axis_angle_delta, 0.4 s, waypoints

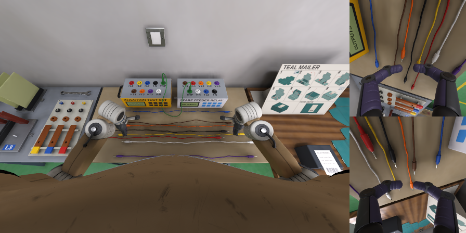R 331 -337 69, 19 -28 -94, 95 -20 25, 21, tips 0 -19 130, 0 18 130. L 323 273 75, 17 20 -96, -95 -22 -22, 20, tips 0 19 130, 0 -18 131. Base. Head 0 63. Camera 76 0 670, 45 0 -89, 0 -100 0

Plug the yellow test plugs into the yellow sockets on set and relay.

right position: -3.1 -5.5 -3.3; rotation: -0.37 0.72 0.59 21.2; gripper: 2.0; thumb: 0.0 -0.1 0.0; index: 0.0 0.0 0.0
left position: -3.1 4.2 -3.9; rotation: 0.34 0.74 -0.58 17.2; gripper: 2.0; thumb: 0.0 0.0 0.0; index: 0.0 0.0 0.0
base: 0.0 0.0 0.0
head: -0.1 -0.1
